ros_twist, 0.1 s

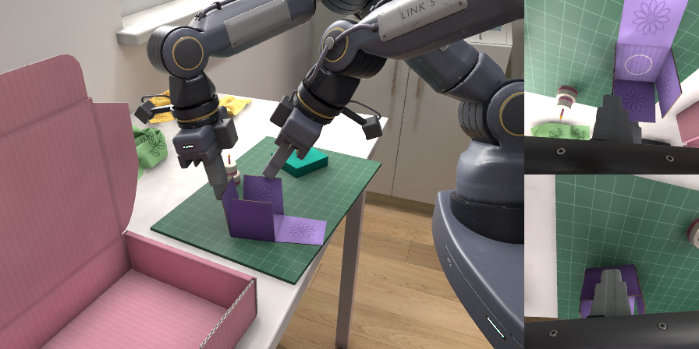R 539 -155 843, -20 8 -98, -37 -93 0, 0. L 459 -160 872, 46 -19 -86, 37 93 0, 0. Base. Camera 553 465 1236, -11 -85 -51, -99 14 -2

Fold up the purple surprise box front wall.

right_twist: {linear: {x: -0.100, y: 0.043, z: -0.088}, angular: {x: 0.21, y: 0.47, z: 0.02}}
right_gripper: {position: 0.000}
left_twist: {linear: {x: 0.000, y: 0.000, z: 0.000}, angular: {x: 0.00, y: 0.00, z: 0.00}}
left_gripper: {position: 0.000}
cmd_vel: {linear: {x: 0.000, y: 0.000}, angular: {z: 0.00}}
